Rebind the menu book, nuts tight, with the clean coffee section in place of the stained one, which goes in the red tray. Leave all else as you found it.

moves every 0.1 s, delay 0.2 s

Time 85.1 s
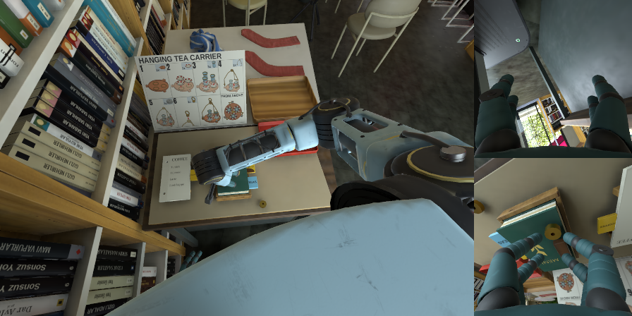C560 R490658325512594532407499537030t518477631i519523631m481522630r481478631e557586323 L468719255552566554470454584112t519566631i519434631m481434631r481566631e456614197 E473560

R504500491501576500500e486519484
R503500491500575500500e491517484
R501500491500575500500e496516484
R499500491500575500500e501515484
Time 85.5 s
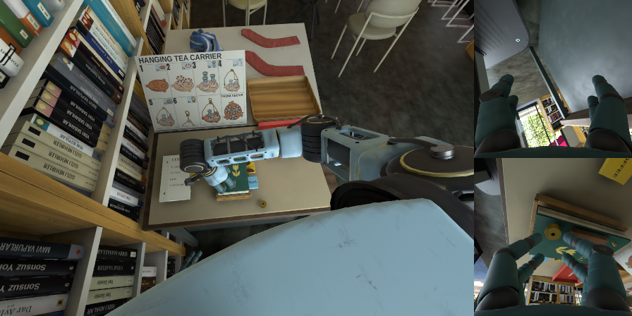C560 R492658322532594511469499595030t518477631i519523631m481522630r481478631e551593318 L468719255552566554470454584112t519566631i519434631m481434631r481566631e457614196 E473560

R498501491500576500500e506515484
R496502492500575501500
R495504494500573500500
R495506496501563500500
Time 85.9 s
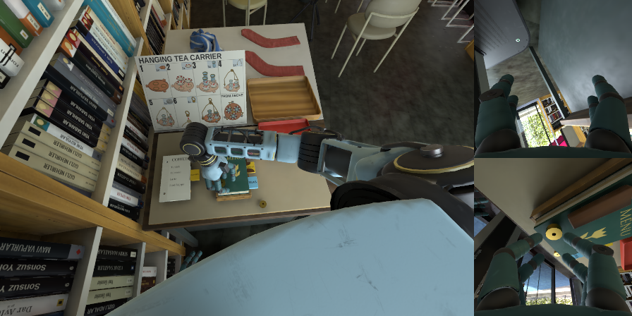C560 R492659319529594482553500585030t518477631i519523631m481522630r481478631e550598312 L468719255552566554470454584112t519566631i519434631m481434631r481566631e457614196 E473560

R496508497500550500500
R498506498501531500500
hold
R500501499
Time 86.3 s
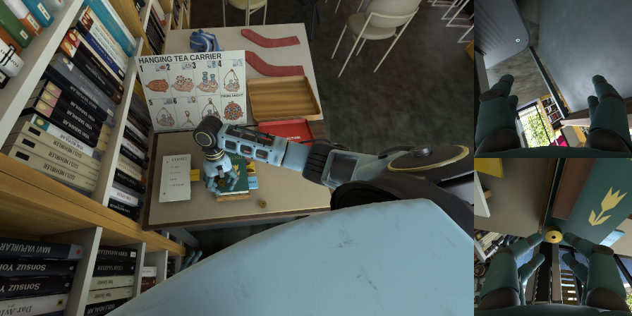C560 R490661317510594468595500531030t518477631i519523631m481522630r481478631e554603306 L468719255552566554470454584112t519566631i519434631m481434631r481566631e456614197 E473560

hold
R500500499500500500500
hold
Rt500505500i500494499m500496500r500504500
R500499500500499500500
